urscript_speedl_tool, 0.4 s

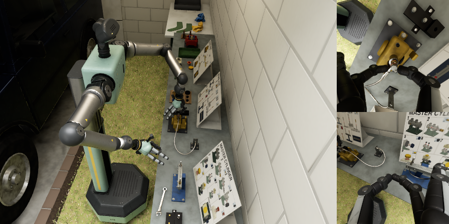R -21 1155 998, 75 58 32, 39 0 -92, 0, tips 0 -10 144, 23 93 137, 0 4 146, -23 91 138. L 111 1283 1460, 1 100 0, 90 -1 44, 18, tips 0 19 129, 23 -102 130, 0 -17 131, -23 -102 130. Base. Camera 1398, 2 65 76, 100 -3 0

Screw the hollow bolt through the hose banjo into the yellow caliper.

speedl(in_tool([0.000, 0.000, 0.000, 0.00, 0.00, 0.00]), a=5) # right
rq_move(255) # right
set_thumb([0.000, 0.000, 0.000]) # right
set_index([0.000, 0.000, 0.000]) # right
set_middle([0.000, 0.000, 0.000]) # right
set_ring([0.000, 0.000, 0.000]) # right
speedl(in_tool([-0.006, -0.003, 0.000, 0.00, 0.00, -2.01]), a=5) # left
rq_move(218) # left
set_thumb([0.000, 0.000, 0.000]) # left
set_index([0.000, -0.002, -0.002]) # left
set_middle([0.000, 0.000, 0.000]) # left
set_ring([0.000, 0.000, 0.000]) # left
set_base([0.000, 0.000, 0.000])
